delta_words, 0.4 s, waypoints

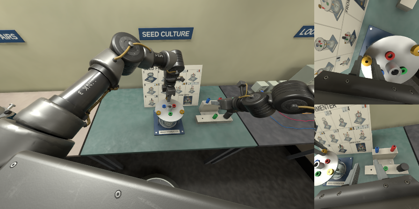R 339 440 391, -15 70 69, 98 0 21, 42. L 75 518 493, 0 100 0, 17 0 -99, 27. Base. Camera 686, 0 76 65, 100 0 0

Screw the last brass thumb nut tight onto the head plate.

R right 1 L right 2 up 1 away 1 cw 51 close 4 B500500500
